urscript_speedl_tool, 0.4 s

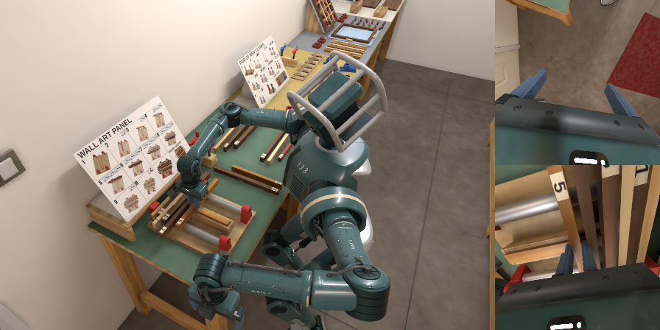R -197 975 823, 0 100 0, -88 0 47, 16. L -71 830 347, 0 100 1, 91 0 -42, 110. Base. Camera 1059, 0 68 73, 100 -1 0

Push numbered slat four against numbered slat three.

speedl(in_tool([0.000, 0.015, 0.003, 0.00, 0.00, 0.00]), a=5) # right
rq_move(255) # right
speedl(in_tool([0.000, 0.000, 0.000, 0.00, 0.00, 0.00]), a=5) # left
rq_move(0) # left
set_base([0.000, 0.000, 0.000])
